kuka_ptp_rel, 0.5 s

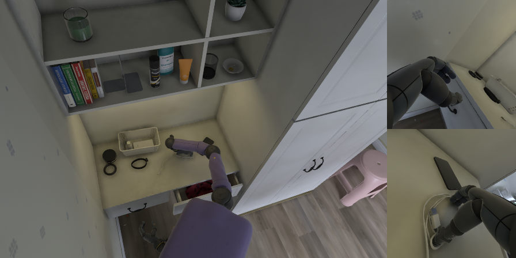R joints 77 62 -85 72 73 -109 163, 437 -561 16, 0 -2 -100, -89 -46 1, 79, tips 17 -7 105, 26 88 107, 7 88 107. L joints 19 21 -71 121 -53 -61 151, 400 -27 62, 54 -82 -21, -84 -55 0, 36, tips 17 -15 106, 26 -66 107, 7 -66 107. Torso joints 285. Camera 118 291 1688, 18 -53 -83, -89 -44 9

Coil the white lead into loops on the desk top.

R: PTP_REL {A1 0.28, A2 0.09, A3 -0.01, A4 0.28, A5 -0.11, A6 -0.44, A7 -0.67}
R: GRIP(67.0)
R: SET_thumb({thumb_x 0.4, thumb_y 7.6, thumb_z 0.2})
R: SET_index({index_x 0.0, index_y -6.5, index_z 0.2})
R: SET_middle({middle_x 0.0, middle_y -6.4, middle_z -0.8})
L: GRIP(35.7)
